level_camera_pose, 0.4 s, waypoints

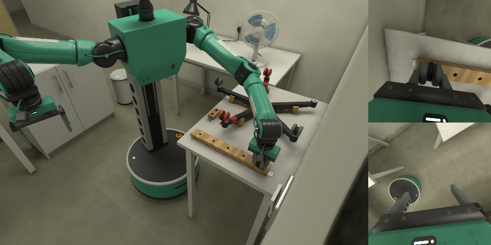R -442 475 498, 0 100 0, -83 0 -56, 110. L 296 766 598, 4 100 5, -79 0 61, 41. Base. Camera 820, -2 66 75, 100 4 0
R389619375500600500417500444110 L574692399504600505421500561041 B500500500

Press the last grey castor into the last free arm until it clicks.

L574689399504600505421500561030
